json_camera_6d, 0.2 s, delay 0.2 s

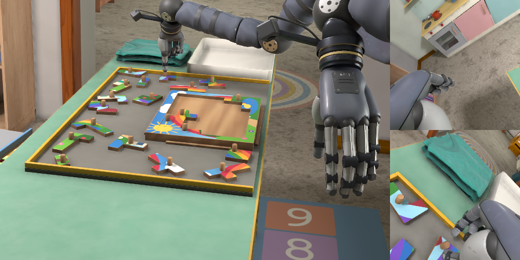R -92 -198 1976, -4 93 37, -3 -37 93, 12, tips 15 28 125, 15 66 126, 6 44 74, -10 41 65, -22 39 59. L 182 52 888, -5 93 37, -2 -37 93, 96, tips 15 12 123, 21 -106 124, 4 -106 125, -13 -107 122, -28 -104 102. Base. Camera 595, 5 -93 -37
{"right": {"position": [-0.092, -0.198, 1.976], "rotation": [-0.999, -0.032, -0.039, -0.025, -0.367, 0.930], "gripper": 0.012, "thumb": [0.015, 0.028, 0.125], "index": [0.015, 0.066, 0.126], "middle": [0.006, 0.044, 0.074], "ring": [-0.010, 0.041, 0.065], "little": [-0.022, 0.039, 0.059]}, "left": {"position": [0.182, 0.052, 0.888], "rotation": [-0.999, -0.036, -0.037, -0.021, -0.368, 0.930], "gripper": 0.096, "thumb": [0.015, 0.012, 0.123], "index": [0.021, -0.106, 0.124], "middle": [0.004, -0.106, 0.125], "ring": [-0.013, -0.107, 0.122], "little": [-0.028, -0.104, 0.102]}, "base": [0.000, 0.000, 0.000]}

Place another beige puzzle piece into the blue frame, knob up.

{"right": {"position": [-0.091, -0.181, 1.983], "rotation": [-0.999, -0.031, -0.039, -0.025, -0.367, 0.930], "gripper": 0.000, "thumb": [0.015, 0.036, 0.125], "index": [0.015, 0.057, 0.126], "middle": [0.006, 0.044, 0.075], "ring": [-0.010, 0.041, 0.066], "little": [-0.021, 0.039, 0.059]}, "left": {"position": [0.182, 0.052, 0.888], "rotation": [-0.999, -0.036, -0.037, -0.021, -0.368, 0.930], "gripper": 0.096, "thumb": [0.015, 0.012, 0.123], "index": [0.021, -0.106, 0.124], "middle": [0.004, -0.106, 0.125], "ring": [-0.013, -0.107, 0.122], "little": [-0.028, -0.104, 0.102]}, "base": [0.000, 0.000, 0.000]}
